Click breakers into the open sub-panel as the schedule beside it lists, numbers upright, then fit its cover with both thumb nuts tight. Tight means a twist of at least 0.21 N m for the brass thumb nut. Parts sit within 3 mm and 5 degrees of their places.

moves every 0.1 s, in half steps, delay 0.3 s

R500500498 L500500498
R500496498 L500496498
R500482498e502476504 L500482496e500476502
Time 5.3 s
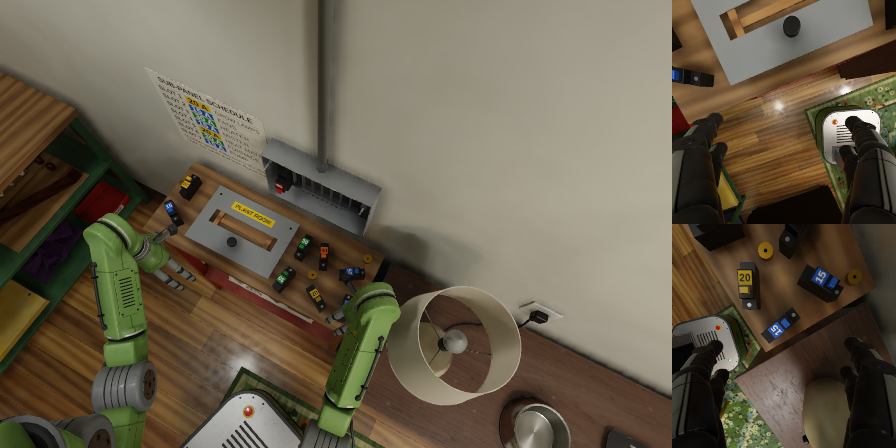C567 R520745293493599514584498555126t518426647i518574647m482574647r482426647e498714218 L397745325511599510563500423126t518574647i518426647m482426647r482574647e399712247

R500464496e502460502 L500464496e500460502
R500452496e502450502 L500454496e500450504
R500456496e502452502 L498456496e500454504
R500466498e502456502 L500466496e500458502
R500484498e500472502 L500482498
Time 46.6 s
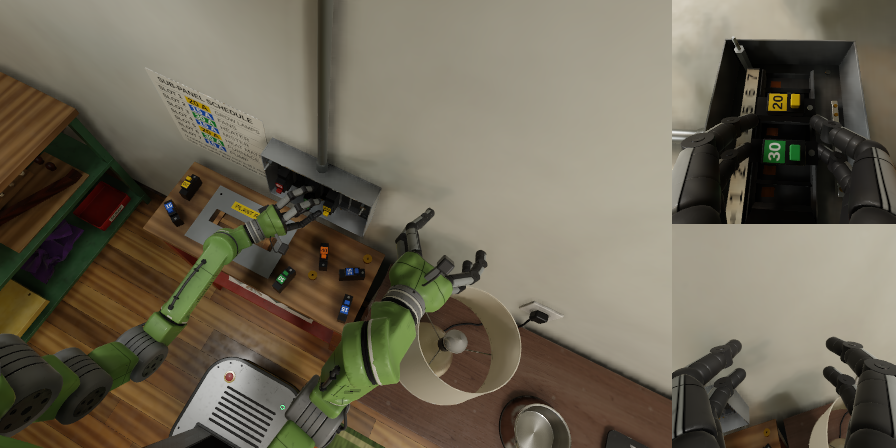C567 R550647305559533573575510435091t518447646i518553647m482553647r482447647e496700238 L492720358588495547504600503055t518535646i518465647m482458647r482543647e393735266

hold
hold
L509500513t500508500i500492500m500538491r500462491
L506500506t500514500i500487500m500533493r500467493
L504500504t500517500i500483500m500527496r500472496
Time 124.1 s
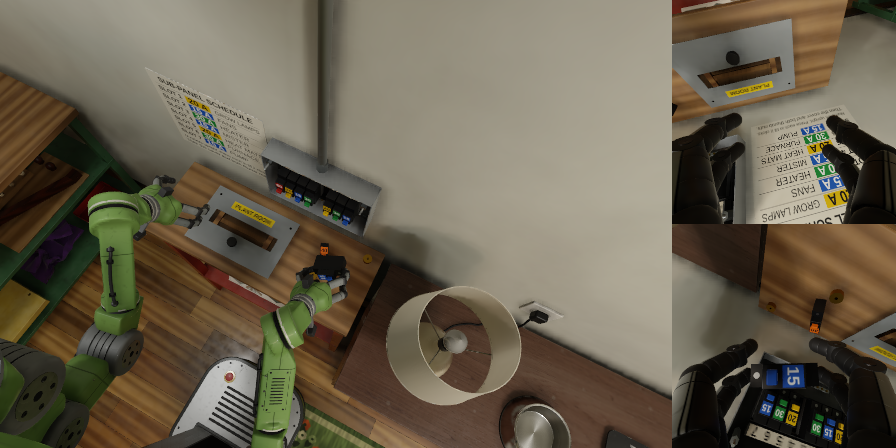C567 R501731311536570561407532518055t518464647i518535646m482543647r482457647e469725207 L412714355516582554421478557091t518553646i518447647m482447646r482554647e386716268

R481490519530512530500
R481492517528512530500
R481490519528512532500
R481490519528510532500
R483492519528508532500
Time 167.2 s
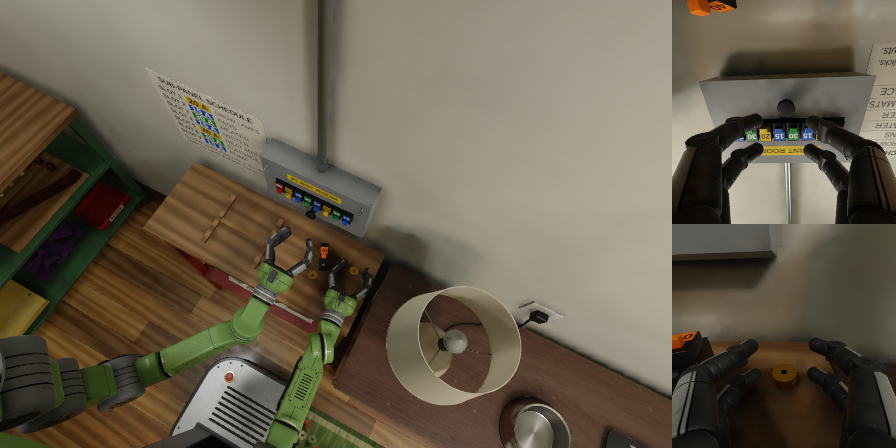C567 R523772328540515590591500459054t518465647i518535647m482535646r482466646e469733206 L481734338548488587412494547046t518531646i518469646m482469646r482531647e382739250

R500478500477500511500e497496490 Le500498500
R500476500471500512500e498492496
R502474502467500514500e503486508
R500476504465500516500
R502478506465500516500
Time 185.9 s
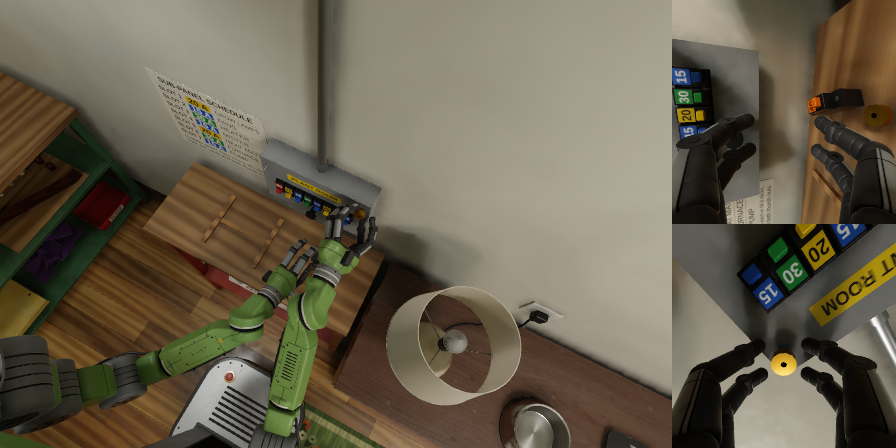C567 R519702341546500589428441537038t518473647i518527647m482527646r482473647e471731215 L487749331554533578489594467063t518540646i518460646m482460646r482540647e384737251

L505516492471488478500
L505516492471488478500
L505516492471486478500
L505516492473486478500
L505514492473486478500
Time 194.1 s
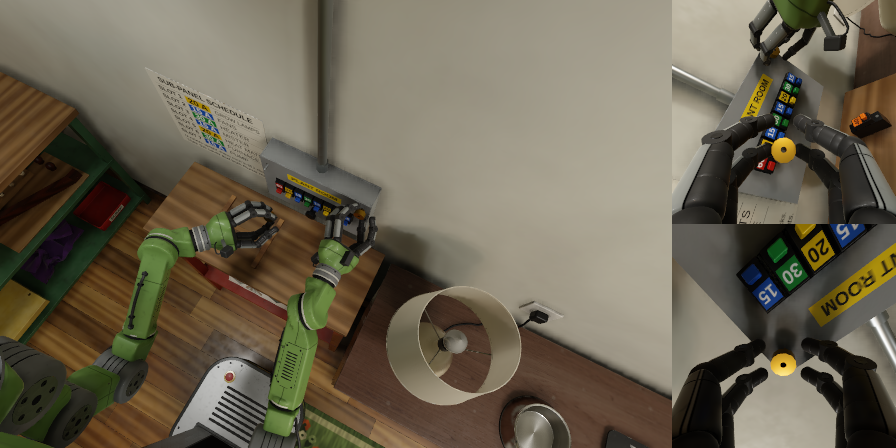C567 R519702341546500589428441537038t518473647i518527647m482527646r482473647e471731215 L465712343592517536504586449019t519517647i518483646m482481647r482519647e383736255

L488478527538512494500m500512497
L494482528536510494500
L498484532534508494500m500512496
L502490526524506496500r500487495
L501496512512502499500m500513496r500486495
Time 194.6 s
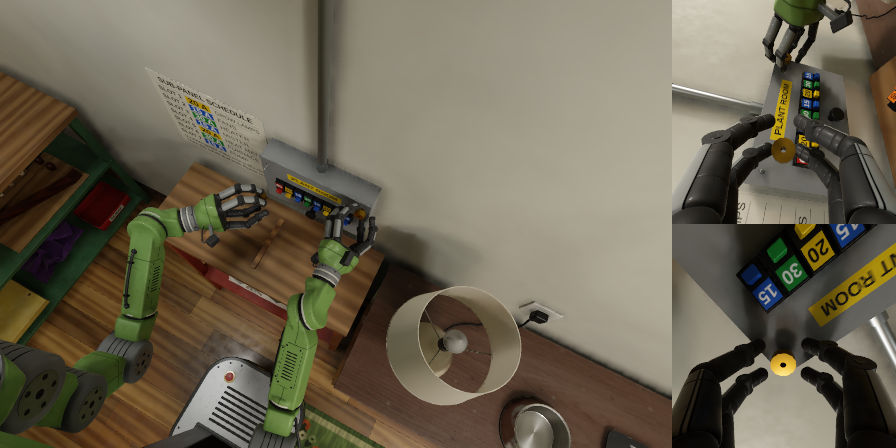C567 R519702341546500589428441537038t518473647i518527647m482527646r482473647e471731215 L460704350596503528503598480019t519517647i518483646m482481647r482518647e384736264

hold
R500500496502500500500 Lm500513495
L500500496500500500500
hold
Lr500485495
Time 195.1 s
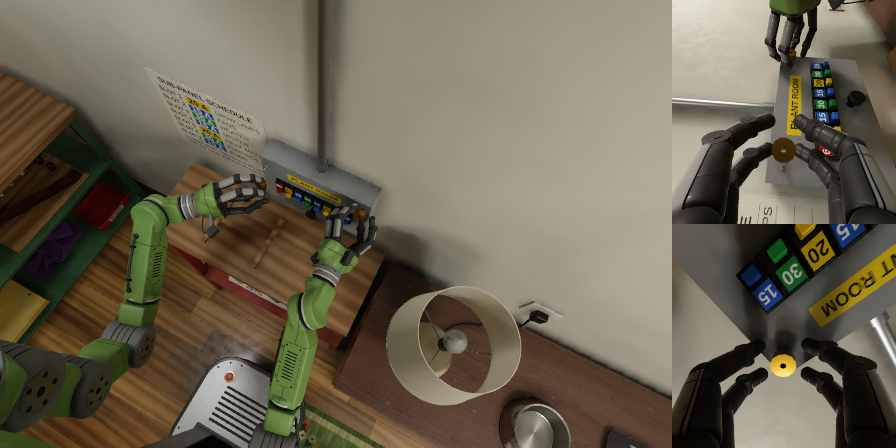C567 R519702341546500589428441537038t518473647i518527647m482527646r482473647e471731215 L460701356597496524505600498019t519517647i518483646m482481647r482519647e385735271

L498502502
L493504518m500513495
L488504533500502500500r500485494
L492502530
L501502518
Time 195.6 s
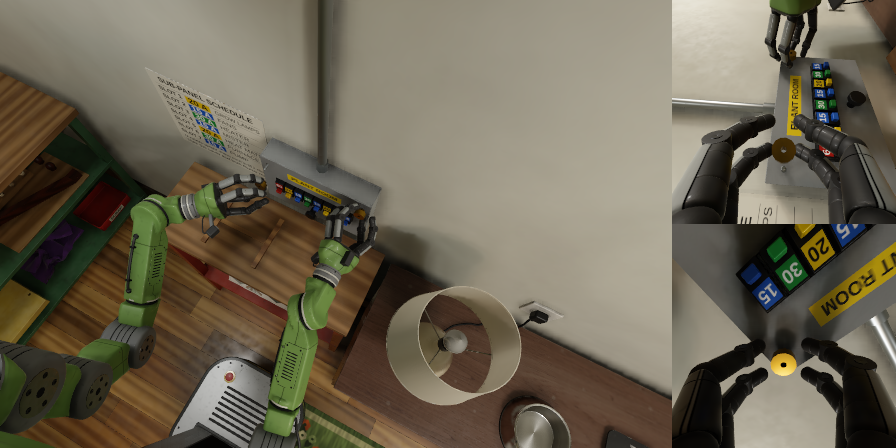C567 R519702341546499589428440536038t518473647i518527647m482527646r482473647e471731215 L460701356597496524505600498019t519517647i518483646m482482647r482519647e385735271

L505502510m500514495r500485494
L506500506
L506500506r500484494
L505500508m500514494
L505500508
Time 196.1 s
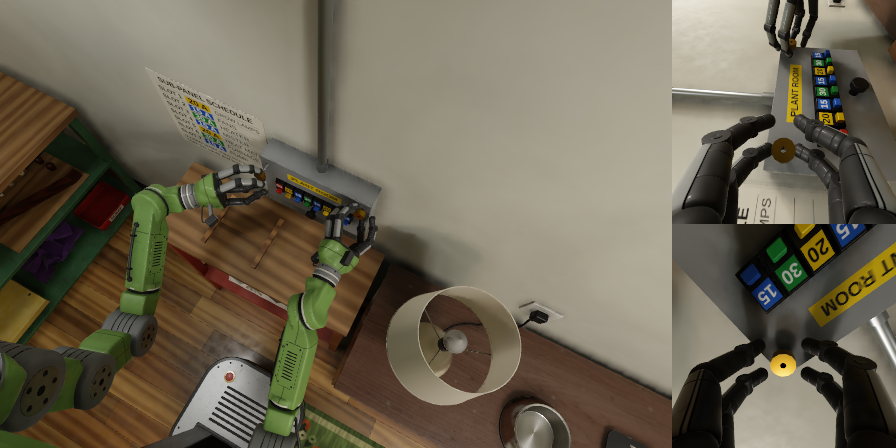C567 R519702341546499589428440536038t518473647i518527647m482527646r482473647e471731215 L459702362597496523505600498019t519517647i518483646m482481647r482518647e386733277

L505502508m500515494
L504502504
L502500500
hold
hold
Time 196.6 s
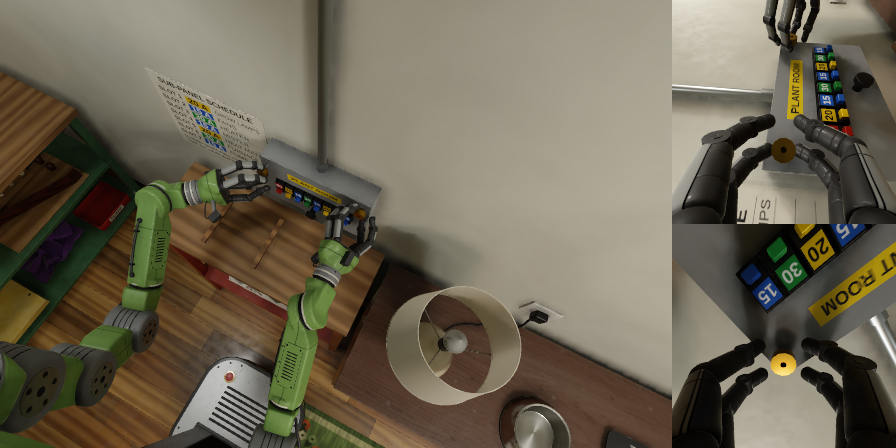C567 R519702341546499589428440536038t518473647i518527647m482527646r482473647e471731215 L461702365597496523505600497019t519517647i518483646m482481646r482518647e386732280

Lm500516495
L500500500r500483494
L504500504
L505500508
L505502508
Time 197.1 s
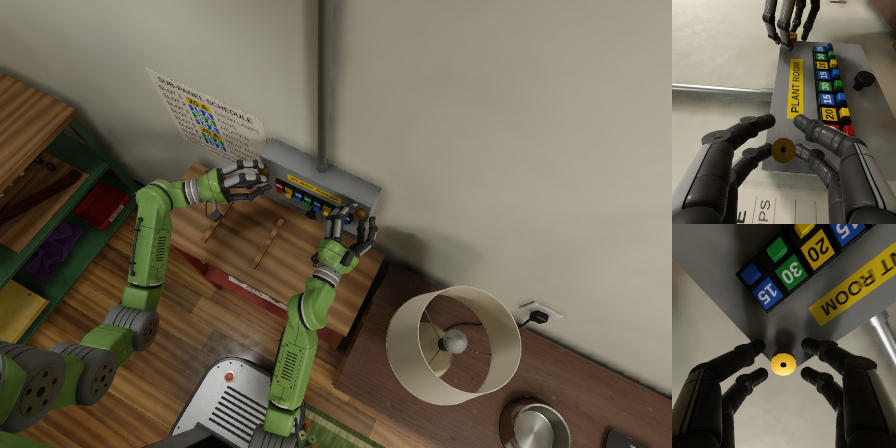C567 R519702341546499589428440536038t518473647i518527647m482527646r482473647e471731215 L461702365597496523505600498019t519517647i518483646m482482646r482518647e386732280

L504502506504500506500
L502502504511500521500m500517494
L502502504516500531500
L502502504518500535500
L502502502520498537500
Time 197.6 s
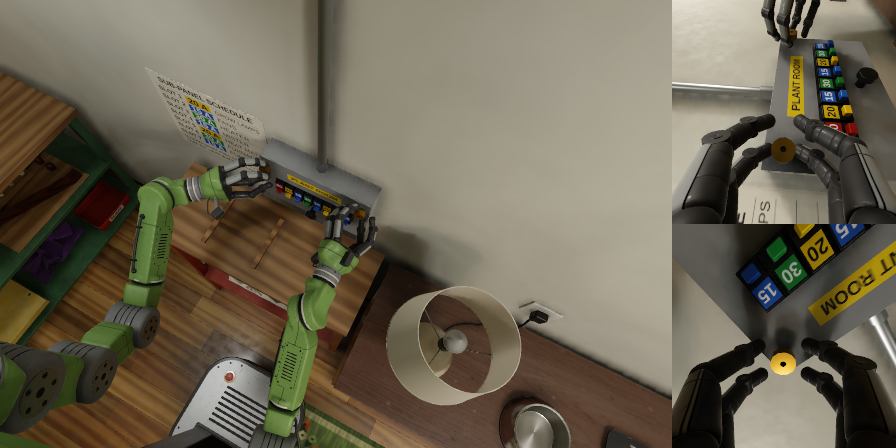C567 R519701340546499589428440536038t518473647i518527647m482527646r482473647e471731215 L462702367597497523504600499019t519517647i518483646m482482647r482518647e387731282

L502502502520498537500
L500500500518500537500r500483494
L500500500518500537500
L502502500514500529500
L500502500507500514500m500517494r500482493
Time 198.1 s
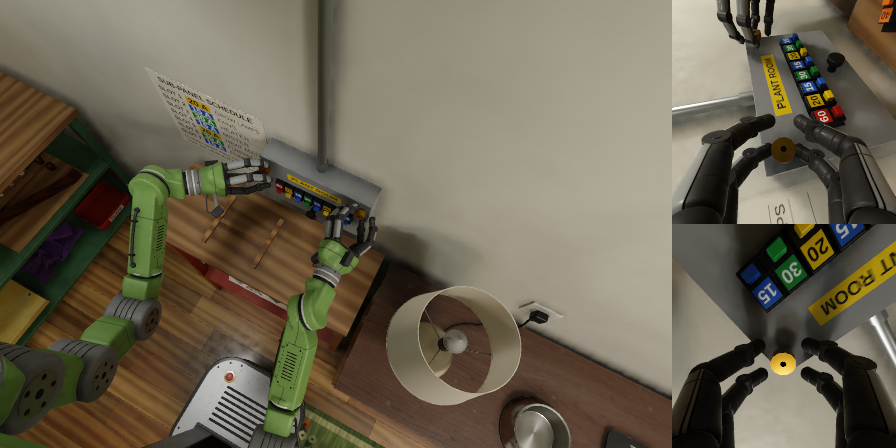C567 R519702341546499589428440536038t518473647i518527647m482527646r482473647e471731215 L462702367594522525474595514019t519517647i518483646m482482647r482518647e389728286

Lm500518494
hold
hold
Lt500505500i500495500m500512495r500487494
L500502500t500510500i500490500m500507496r500493495
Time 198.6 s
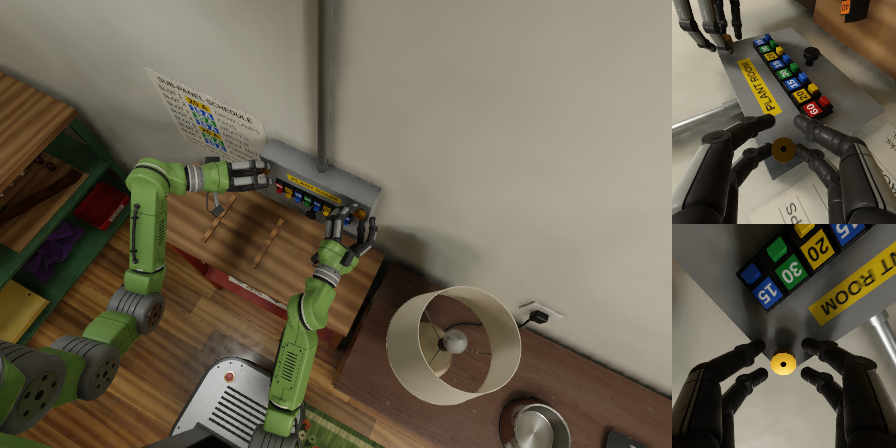C567 R519702341546499589428440536038t518473647i518527647m482527646r482473647e471731215 L462703367589537527456587523019t519517647i518483646m482482647r482518647e391725289

Lm500505496r500494495
Lm500504497r500496496
L498502498m500502497r500497497
L498500498502498500500m500501499r500498499
L498502498508486497500m500500499r500500499
L498502498514474493500m500499500r500501500
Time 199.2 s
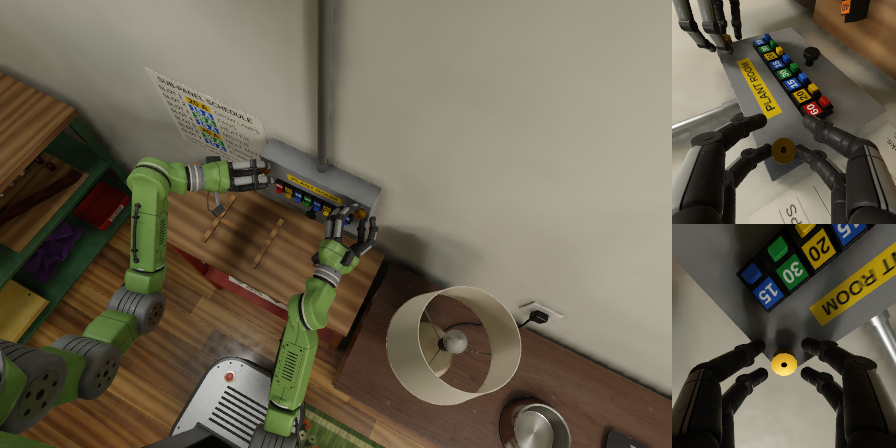C567 R519702341546499589429440536038t518473647i518527647m482527646r482473647e471731215 L462703367589538527456587523038t519527647i518473647m482481645r482519644e391725289

L498500498517466491500m500498501r500502501
L500500498517464491500m500497501r500505502
L500502498517466491500m500496502r500506503
L500502498519466489500m500496502r500505502
L500502500519464489500m500497501
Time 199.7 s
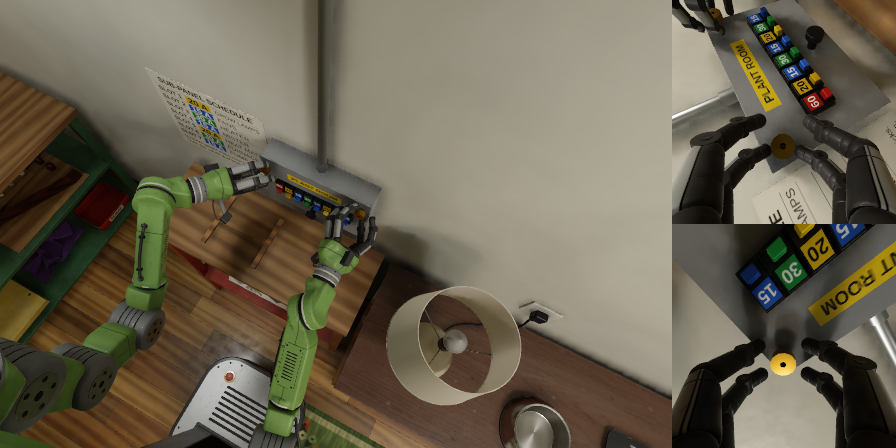C567 R519702341546499589428440536038t518473647i518527647m482527646r482473647e471731215 L462703368583530547455587523038t519527647i518473647m482478645r482521644e390729281

L502502500519464491500r500502500
L502502500519466491500r500501500
L502502500519466489500m500499500
L502502500519464489500
L502502498517466491500
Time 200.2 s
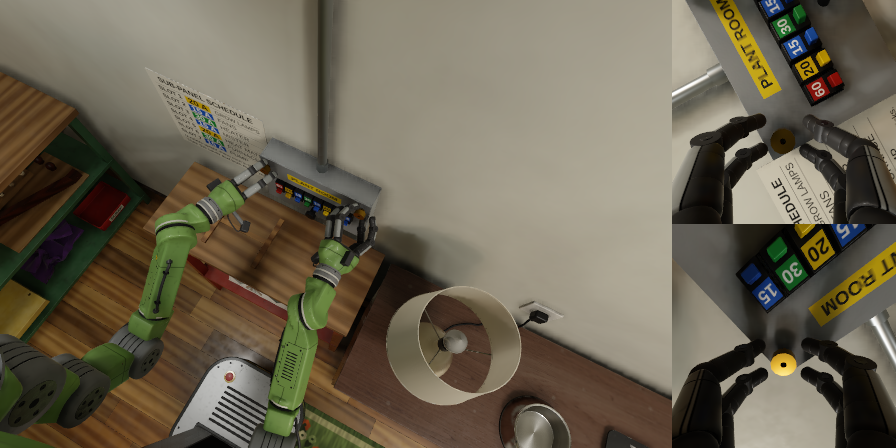C567 R519702341546499589429440536038t518473647i518527647m482527646r482473647e471731215 L461702370566515574455586523038t519527647i518473647m482474646r482527646e389735267

L502502496512480495500
L500500498
hold
hold
hold
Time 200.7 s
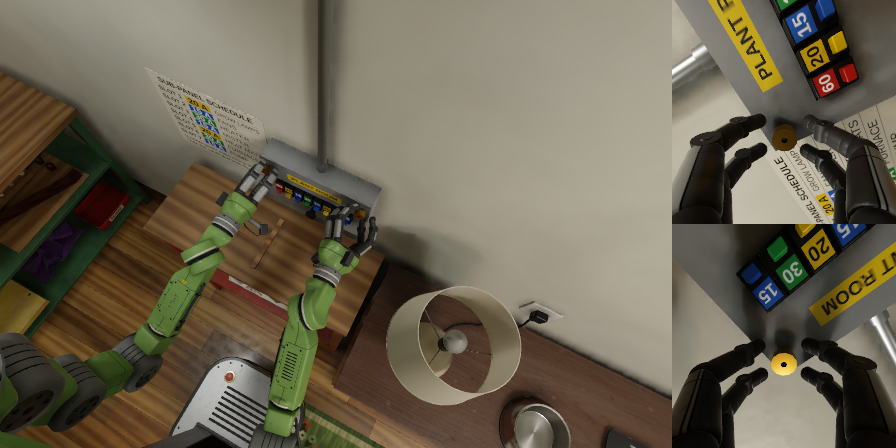C567 R519702341546499589429440536038t518473647i518527647m482527646r482473647e471731215 L462702370547500588456586524038t519527647i518473647m482473646r482527646e389737261

hold
Rt500506500i500494500m500496500r500505500 L500502498500498500500t500494500i500505500m500505500r500495500
R500500498496500494500 L500502500496498494500
R500500498479500459500t500505500m500496500r500505500 L500502500480498463500t500495500i500505500
R498502498459500421500m500499500r500502500 L498502500463500429500t500497499i500504499m500503499r500497499
R498502498448500402500t500505498i500493497m500493498r500507498 L498502498456500413500t500491497i500511497m500511497r500489497
R498502498447500398500t500501500i500499500m500498500r500501500 L498500498454500411500t500498500i500502500m500502500r500498500
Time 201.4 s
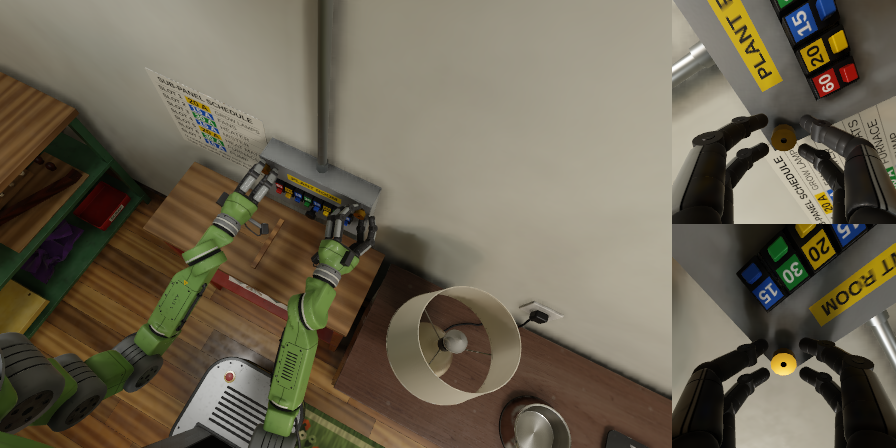C567 R519702341546499589428442537030t518477647i518523647m482524646r482476647e471731215 L462702370546500589457587522031t519523647i518476647m482476646r482524646e389737261

R500502498449500398500 L500502496454500409500t500495499i500507499m500507499r500493499
R500500498449500398500t500498501m500501501r500498501 L498500498454500409500t500504502i500496502m500496502r500504502
R500502498449500398500 L498502498454500409500t500504501
R498502498449500398500 L498500498454500411500
R498500498449500396500 L500502498452500411500
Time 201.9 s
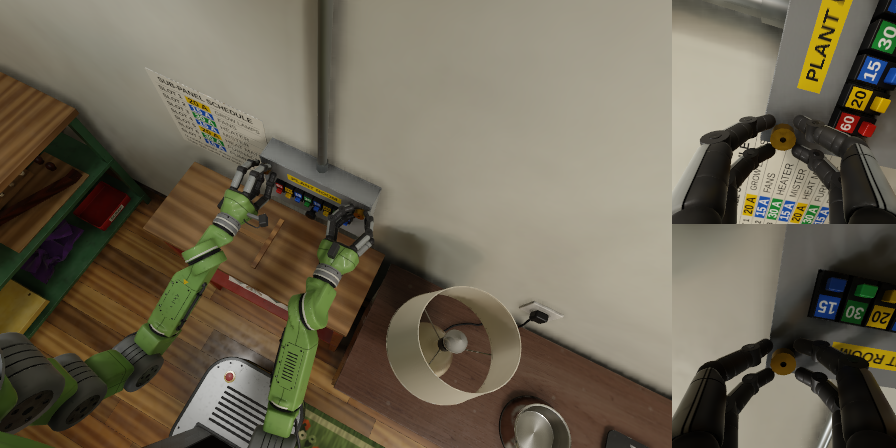C567 R519702341545500589415530543023t518481646i518519646m482520646r482480646e471729215 L461702370546500589528595485018t519517646i518483645m482483645r482517645e389737261

R498500498447500396500 L500500498452500409500i500499500
R498500498447500398500 L500502498454500409500
R498502498452500405500 L498502498454500409500
R498502498470500440500 L498502498454500411500
R500502498487500477500 L498500498454500411500
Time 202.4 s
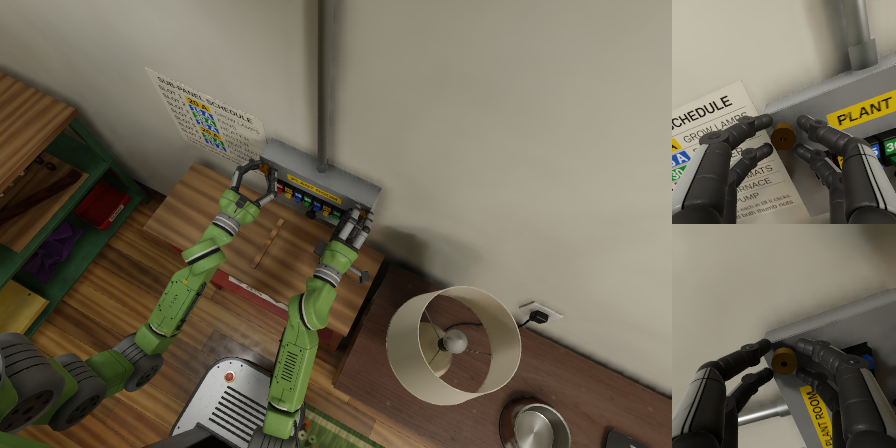C567 R519702341545500589481598510024t518480647i518520647m482521646r482479647e471727214 L461702370546501589584531456025t519521647i518480647m482480647r482520647e389737261

R498500498498500496500 L500500498454500409500
L500502498455500415500
L500502498471500446500
hold
hold
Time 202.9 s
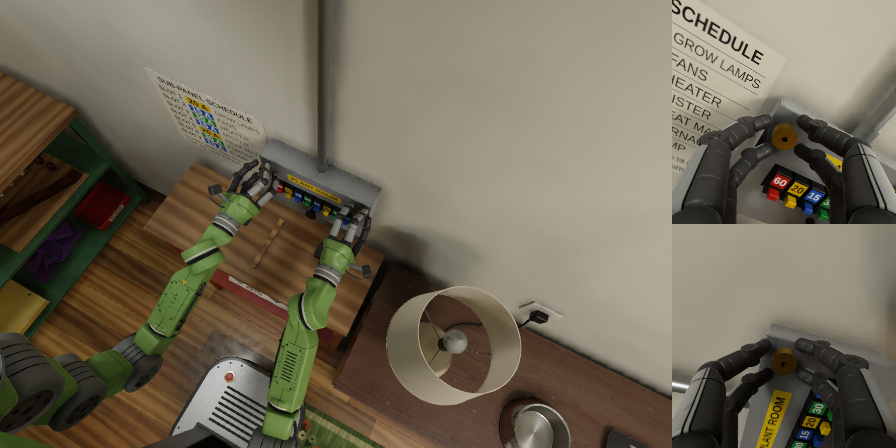C567 R519702341546501589526596486024t518480647i518520647m482521646r482479647e471726214 L461702371547500588573443462025t519521647i518480647m482480647r482520647e389737261

hold
R500502498e502508506 L498500498500500500500e504496504
Re502506506 Le506504506
hold
hold
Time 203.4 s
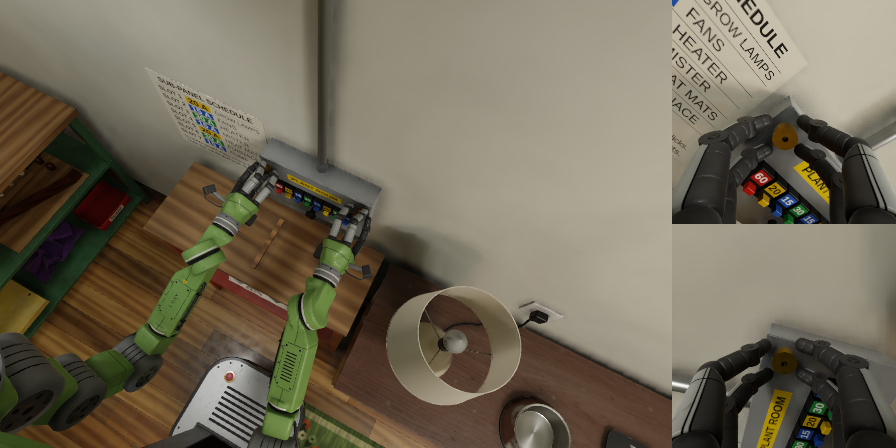C567 R519702341546500589526596486024t518480647i518520647m482521646r482479647e471726214 L461702371547500588557423470025t519521647i518480647m482480647r482520647e389737261

hold
hold
hold
hold
Rt500505500i500495500m500496500r500504500 L500502498t500495500i500505500m500505500r500495500
R498500498502500502500r500505500 L500502498502500502500
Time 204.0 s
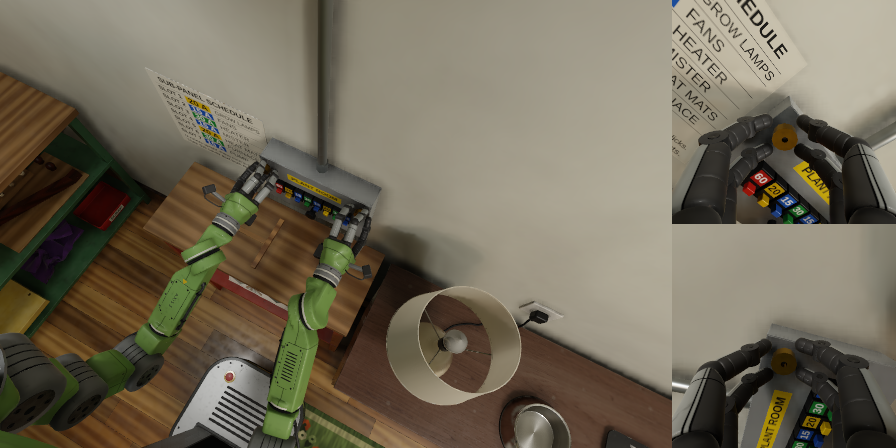C567 R519702341546500589526596486024t518480647i518520647m482521646r482479647e471727214 L461702371547500588557423470025t519521647i518480647m482480647r482520647e390738261

R498500498502500504500t500505500i500494500m500496500r500505500 L500500498502500504500t500494500i500505500m500505500r500494500
R498500498504500506500t500505500i500494500m500495500r500505500 L498500498504500506500t500495500i500505500m500506500r500494500
R500502500505500510500t500505500i500494500r500505500 L500500498505500508500t500495500i500505500m500505500r500495500
R502502502511500519500t500505500i500494500m500495500r500505500 L500502500511500519500t500495500i500505500m500506500r500494500
R502502502525500550500t500505500i500494500m500495500r500505500 L500502500525500550500t500495500i500506500m500506500r500494500
R500500500541500581500t500505500i500497500m500495500r500505500 L500502500543500581500t500495500i500501500m500506500r500494500
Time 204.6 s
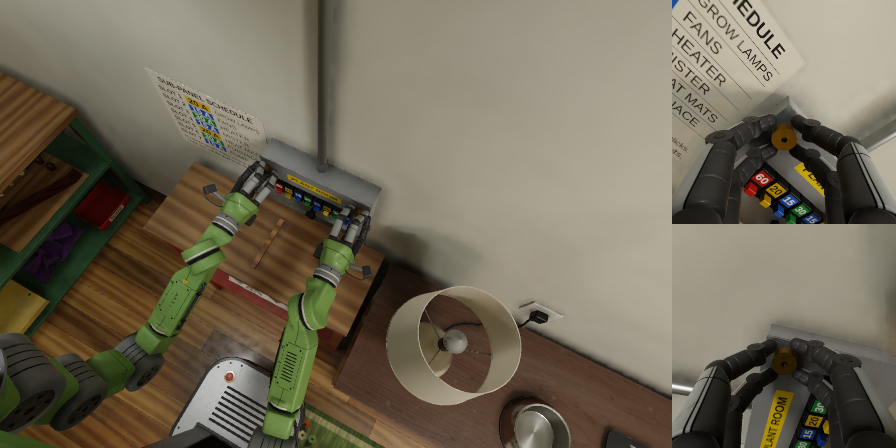C567 R519702341546500589522597488010t518487647i518513647m482515646r482485647e471727214 L461702371547500588559426469011t519513647i518486647m482486647r482513647e390738261

R498500500550500597500t500501500i500500499m500495500r500505500 L500502498550500597500t500499499i500502499m500502499r500498499
R498500500552500600500t500502499i500497499m500498499r500502499 L498502498552500600500t500488494i500519491m500518491r500482491
R498502498552500600500t500513493i500480490m500483491r500518491 L498502498552500600500t499478487i500534479m500532479r500467478
R498502498552502600500t500525486i500466479m500469480r500531479 L498502498554500600500t499471481i500541469m500540469r500459468
R498500498552502600500t500531479i500459468m500461470r500539469 L500504496551500602500t499476483i500537471
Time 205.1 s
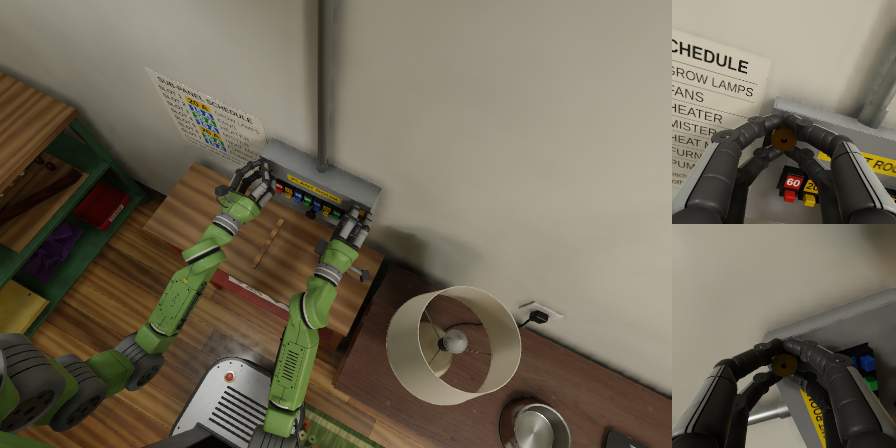C567 R520701341545500589463591519000t518492647i518508647m482509647r482493647e471728215 L462702371546501589588485454000t519507646i518490647m482493647r482507647e390738261

R498502496551500602500m500462472r500537471 L498504496551500602500i500538471m500536472
R498502496553500602500i500464471r500533474 L498502496551500602500
R498502496554500600500t499529480 L498502496552500600500i500539470
R498502496552500600500 L498502496552500600500r500460469
R498502496551500602500 L498502496551500602500m500535472
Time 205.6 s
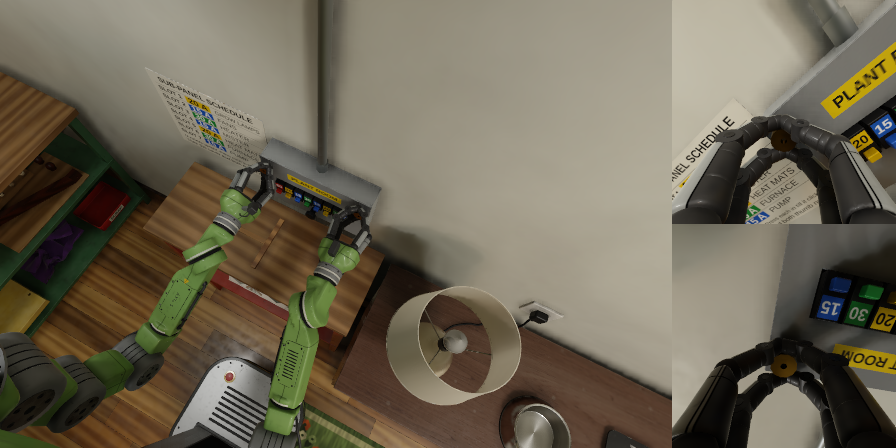C567 R520702342546500589412511545000t520495646i518501644m482505644r482499643e472730216 L462702371546500589557577470000t519501643i518494645m482498644r482505646e390737261

R498502496551500602500 L498502496551500602500
R498502496552500600500 L498502496552500600500r500460468
R498502496552500600500i500465472 L500502496552502600500t499478485i500541468
R498502496554500600500 L500502496551500602500
R498502496553500602500 L500502496553500602500e504502502
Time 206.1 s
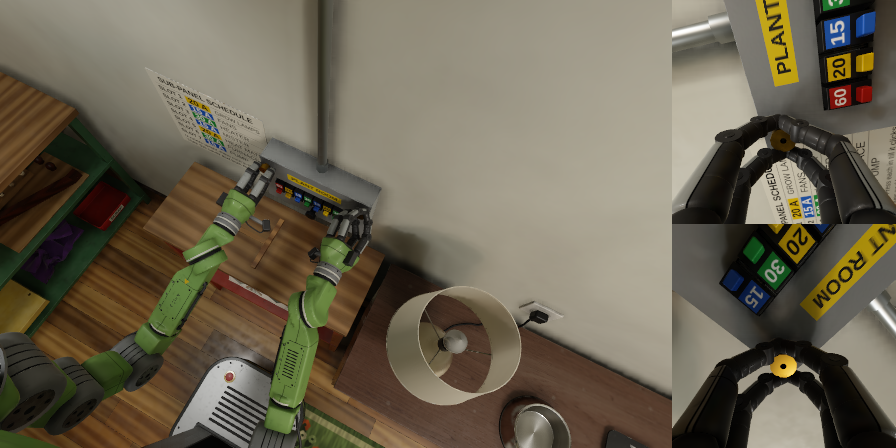C567 R520701342546500589446421528000t520495646i518500643m482506645r482499643e472731217 L462702371545500589471595514000t519500643i518493646m482499644r482505646e390736261

R496502496551500602500 L500504496554500600500
R496502496552500600500m500462471 L500504496552500600500
R496502496552500600500 L500504496552500600500
R496502496554500600500 L500504496551500602500m500534473
R496502496553500602500 L498504496551500602500
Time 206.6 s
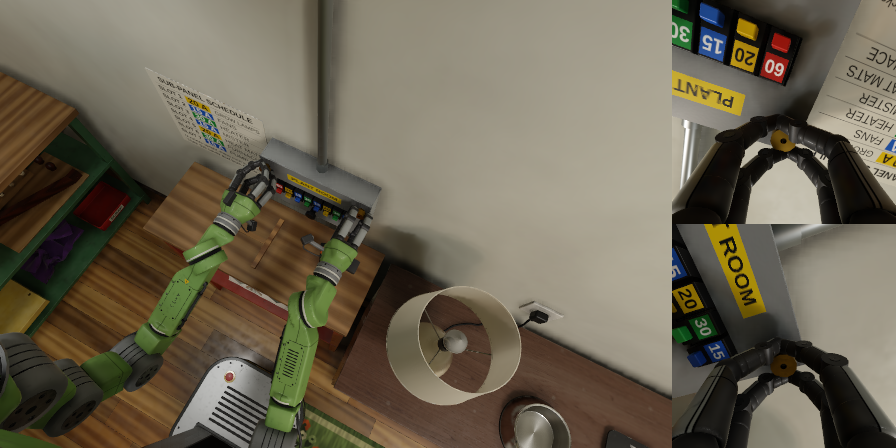C567 R520702342547500588532407483000t520494646i518500643m482506645r482500643e472733217 L462702371546499589413521545000t519498641i518492647m482500643r482506646e390737261

R496502496552500600500 L498504496552500600500
R496500496552500600500 L498504496552500600500i500543466r500458467
R496500496554500600500 L498504496551500602500
R496500496554500600500 L498504498551500602500r500457466
R498500496552500600500 L498504498552500600500
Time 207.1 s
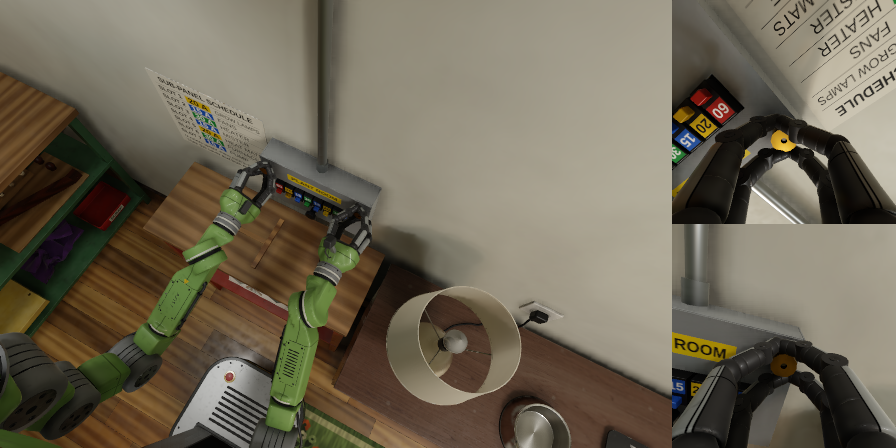C567 R520702342546501589587482454000t520493647i518500643m482506645r482500643e472733218 L462702371546499589439428531000t519498641i518492648m482500643r482507647e389736260

R498500496548500595500 L498504496550500593500
R498500496532500560500 L498502496532500560500
R496500496513500523500 L498502498
hold
hold
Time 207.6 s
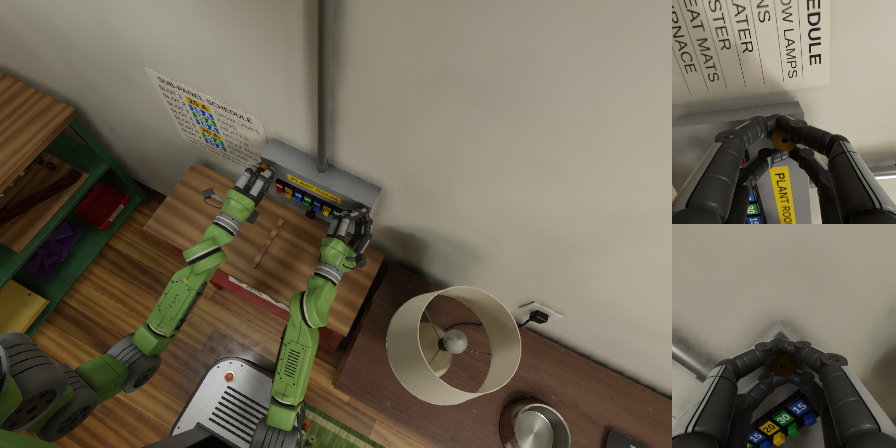C567 R520702342546501589562571467000t520494646i518499643m482506645r482500643e472734218 L462702371546500589519402490000t520498641i518492648m482500643r482508647e389735260

R496500496502500500500i500466473r500532475 L498502498500500502500t499481487i500542467m500533474r500457466
R496500496502500502500t498522486i500476483m500472481r500523484 Lt499489493i500533477m500523484r500467477
R496500496500500498500t499505495i500498497m500493495r500501498 L498502496500500498500t499506501i500511492m500502497r500490492
R496500496493500486500t499492499i500516503m500509500r500485503 L498502498495500486500t499518505i500493498m500485503r500507498
R496500496475500452500t499490501i500518504m500511502r500483504 L498500498477500452500t499518505i500491499m500483504r500509499
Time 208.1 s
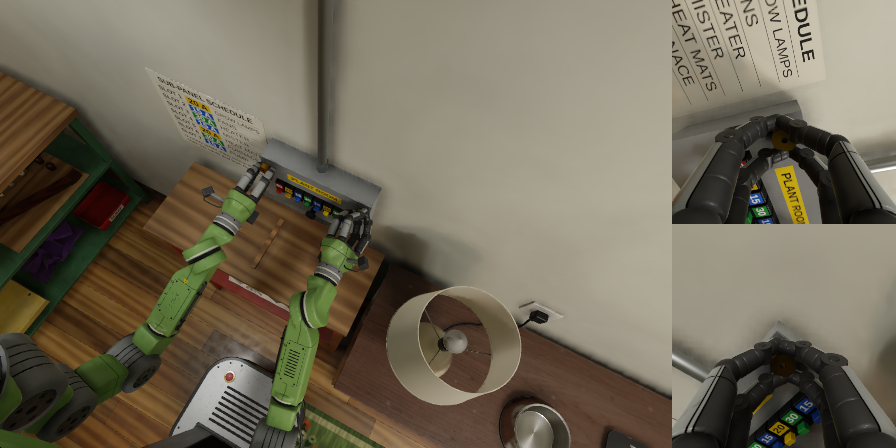C567 R520702342546500589558576470000t520492647i518500643m482506645r482500643e472734218 L462702371546500589524404488000t520498641i518491648m482500643r482508647e389735260

R496500496457500417500t499489502i500519504m500513502r500482504 L498498496457500419500t499515505r500508501
R498500498450500401500i500513502 L500498496448500402500t499507502m500492502r500506501
R500500498449500398500t500499500i500504500m500502500r500497500 L500500498449500398500t500502501r500502501
R500502500449500398500i500499500r500501500 L500502500449500398500
R500502500447500398500 L500502498447500398500
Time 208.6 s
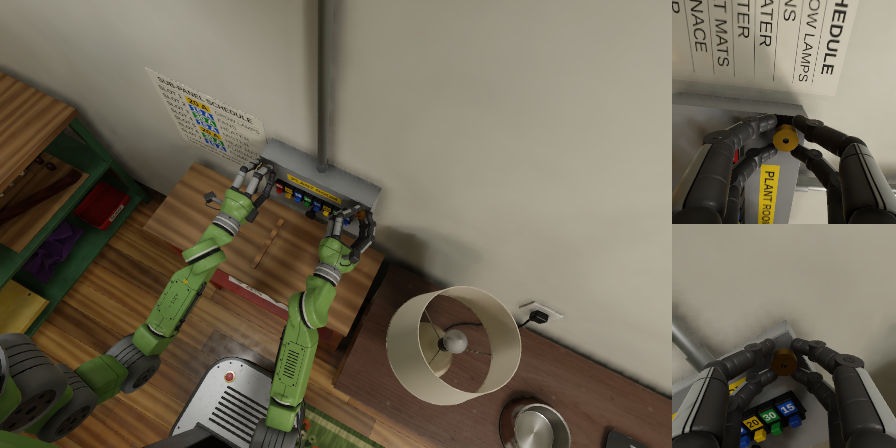C567 R520702341546501589582539457018t519483647i518517646m482517646r482483646e472734218 L461702371546500589484402509017t519517646i518484646m482484646r482516646e389735260

R498502498447500398500 L500500498447500398500
R498500496449500398500 L498500498447500398500
R498500498449500398500 L498502498447500398500
R498502498449500398500 L498502498447500398500
R498502498447500398500 L500502498449500398500
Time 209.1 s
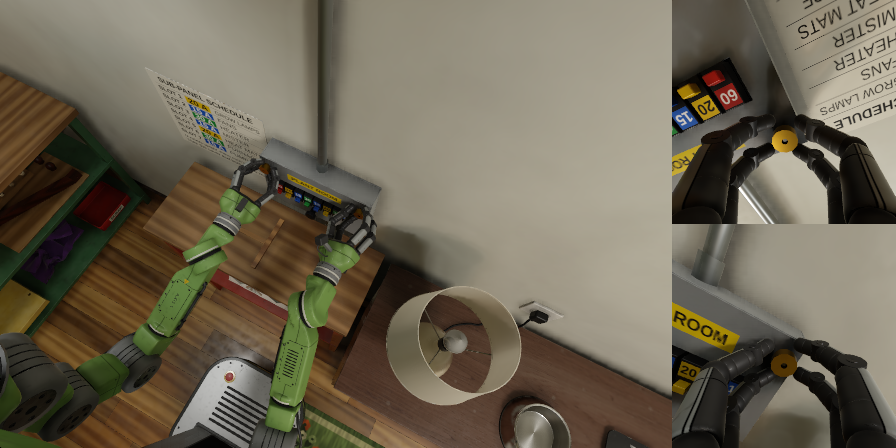C567 R520702341547500588571440463020t519483647i518518647m482518646r482482646e472733217 L462702371546500589416466543019t519518647i518483646m482482647r482518647e389735260

R500502498447500398500 L500500498449500398500
R500500498447500398500 L500500498447500398500
R498500498449500398500 L498500498447500398500
R498500498449500398500 L498502498447500398500
R498502498447500398500 L498502498449500398500
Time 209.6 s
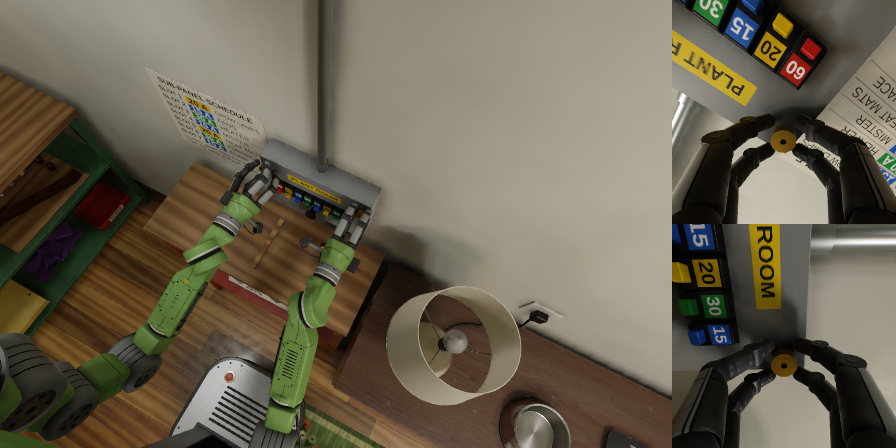C567 R520702341546500589490401505019t519483647i518518647m482517646r482483646e472732217 L462702371546500589432564535019t519518647i518483646m482482647r482518647e389736260

R498502498447500398500 L500500498449500398500
R498502498446500400500 L500500498447500398500
R500500498448500400500 L500502496447500398500
R500500498449500398500 L498502498449500398500
R498502498449500398500 L498502498449500398500
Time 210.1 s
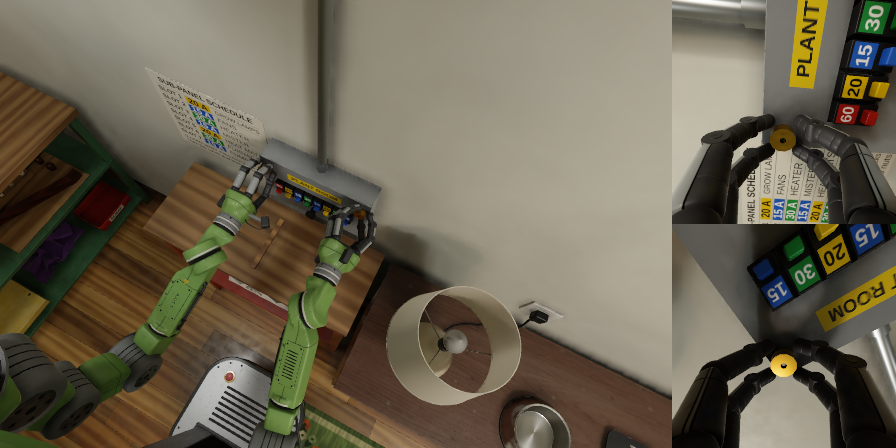C567 R520702341546500589419460542019t519483647i518518647m482517646r482483646e472730216 L462702371546500589515599492019t519518647i518483646m482482647r482518647e389736261

R498502498447500398500 L498500498447500398500
R498500498447500398500 L500500498447500398500
R500502498447500398500 L500502498448500400500
R500502498449500398500 L498502498448500400500
R500500498449500398500 L498500498447500398500
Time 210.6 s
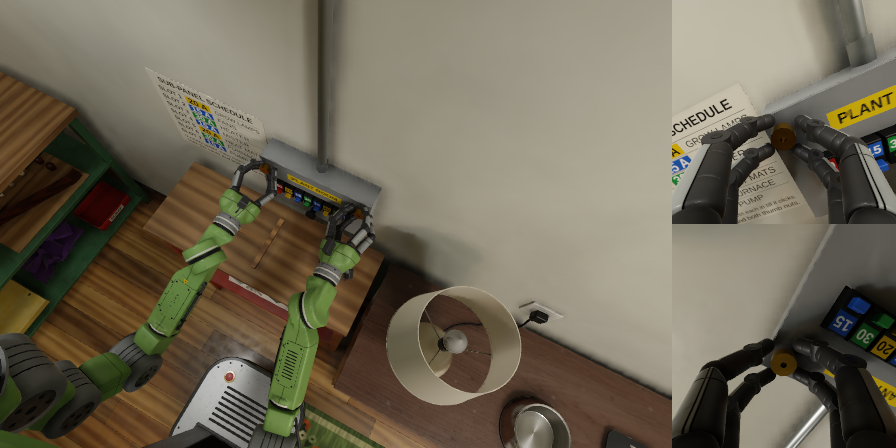C567 R520702341546500589428558537019t519483647i518518647m482517646r482483646e471728215 L462702371546500589583535457019t519518647i518483646m482482647r482518647e389736261

R498500498449500398500 L500500498447500398500
R498502498450500405500 L500500498452498405500
R498500498468500438500 L498500498470498440500
L498500498487500477500
L498502498
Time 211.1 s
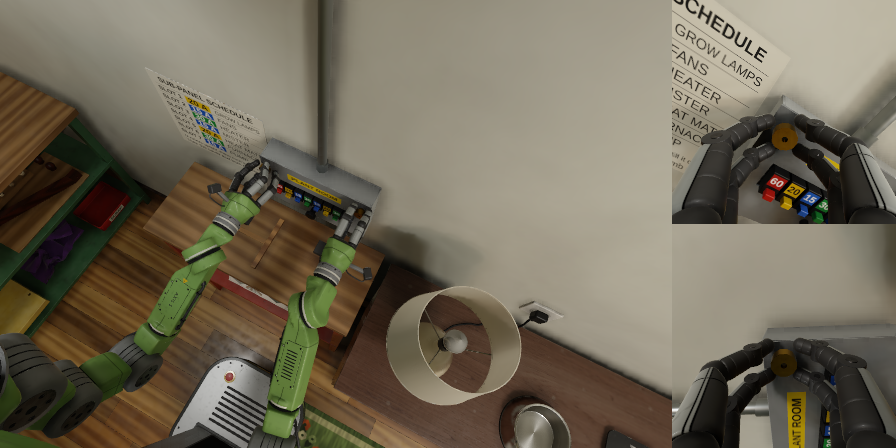C567 R520702341546500589507600496019t519483647i518518647m482517646r482483646e471726215 L462702371547500588569438464019t519518647i518483646m482482647r482518647e389736261

L500502498
Rt500503500i500497500m500498500r500502500 Lt500496499i500502500m500503500r500496499
R498502498502500502500t500505500i500495500m500496500r500504500 L500500498502500502500t500494499i500504500m500505500r500494499
R498502498504500506500i500495500m500496500r500504500 L498502498504500506500t500494500m500505500r500495500
R498500498505500512500t500505500i500495500m500496500r500505500 L498502498507500511500t500495500i500504500m500505500r500496500
R500500498511500521500t500505500i500495500m500496500r500505500 L498500498511500521500t500496500i500504500m500505500r500496500
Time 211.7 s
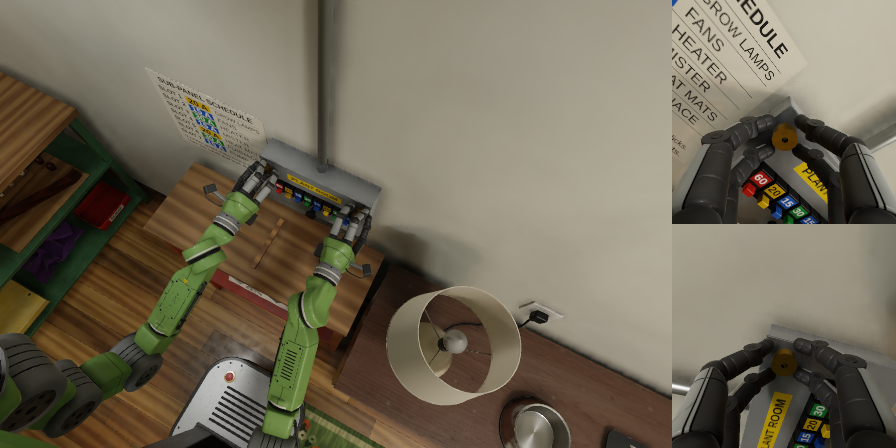C567 R520702341546500589525596486018t519483646i518517647m482517646r482483646e471725215 L462702371546500589557423471018t519517647i518483646m482483647r482517647e389736261

R500500498527500550500t500505500i500495500m500496500r500505500 L500500498527500550500t500495500i500504500m500505500r500495500
R500502498543500581500t500505500i500495500m500496500r500505500 L500502498543500581500t500495500i500504500m500505500r500495500
R498502498550500597500t500505500i500495500m500495500r500505500 L500502498550500597500t500495500i500504500m500505500r500495500
R498502498552500600500i500495500m500495500r500505500 L500502498552500600500i500505500m500504500r500499500
R498502500552500600500t500502499i500498499m500499499r500501499 L500504498552500600500t499495497i500508497m500508496r500492496
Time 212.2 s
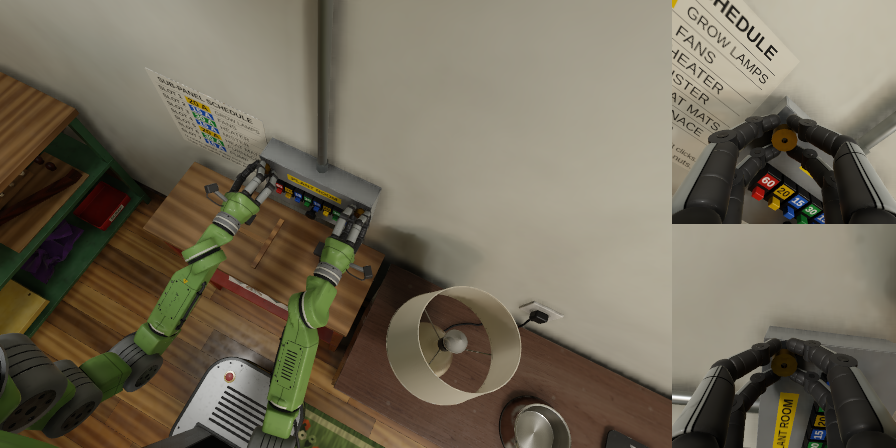C567 R520701341546500589506600497003t519491647i518510647m482511646r482490646e471726215 L462702371546500589571439463004t519509647i518489646m482490647r482510646e389736261

R498502500552500600500t500513493i500481490m500483491r500517491 L498502498551500602500t499484490i500524486m500525485r500475485
R498502500552500600500t500524485i500467478m500469480r500532479 L498502498551500602500t499474482i500537473m500537472r500462473
R498502498553500602500t499531478i500459467m500460470r500540469 L498502498552500600500t499472481i500540469m500539469r500460469
R498502496551500602500t499530479i500460468 L498502496552502600500
R498502496552500600500m500463472r500535473 L498502496551502602500t499477483i500538471m500536472
